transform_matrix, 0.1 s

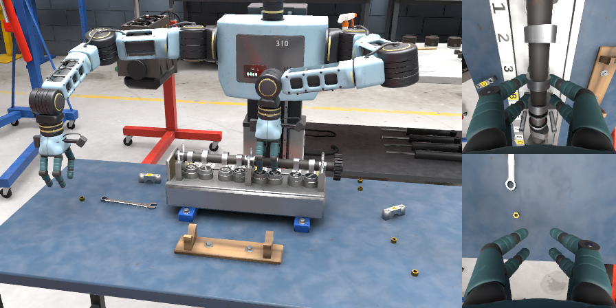R 429 -538 901, 0 0 -100, 100 7 0, 32, tips 18 -24 131, 19 24 131, -19 24 131, -19 -24 131. L 338 23 946, 0 0 -100, 100 0 0, 26, tips 19 19 130, 19 -23 131, -19 -20 131, -19 24 131. Base. Camera 1534 145 1516, -90 -17 -41, -18 98 -1
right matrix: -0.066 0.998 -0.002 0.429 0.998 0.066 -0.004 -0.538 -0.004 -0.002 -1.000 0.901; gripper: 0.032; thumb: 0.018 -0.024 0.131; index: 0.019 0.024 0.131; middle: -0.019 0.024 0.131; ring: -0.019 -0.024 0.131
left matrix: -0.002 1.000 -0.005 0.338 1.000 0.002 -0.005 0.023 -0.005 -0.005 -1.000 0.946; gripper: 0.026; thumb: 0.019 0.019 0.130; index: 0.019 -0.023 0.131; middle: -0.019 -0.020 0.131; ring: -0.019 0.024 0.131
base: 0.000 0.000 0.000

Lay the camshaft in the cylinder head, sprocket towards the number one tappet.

right matrix: -0.066 0.998 -0.001 0.428 0.998 0.066 -0.004 -0.538 -0.004 -0.001 -1.000 0.901; thumb: 0.019 -0.024 0.131
left matrix: -0.002 1.000 -0.003 0.337 1.000 0.002 -0.005 0.023 -0.005 -0.003 -1.000 0.946; gripper: 0.011; thumb: 0.019 -0.017 0.106; index: 0.019 0.030 0.086; middle: -0.019 0.029 0.088; ring: -0.019 -0.029 0.087
